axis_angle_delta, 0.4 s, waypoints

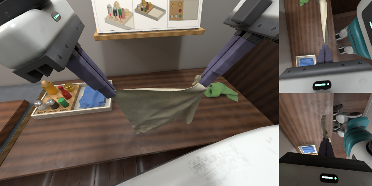R 282 -256 1121, 3 34 -94, -92 37 11, 2. L 324 -9 1121, -1 -35 -94, -98 17 -5, 2. Base. Head -19 49. Camera 144 -25 1302, 62 -21 -75, -32 -95 0

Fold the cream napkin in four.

right gripper: 0.0
left position: 0.0 0.0 0.0; gripper: 0.0
base: 0.0 0.0 0.0
head: 0.1 0.0
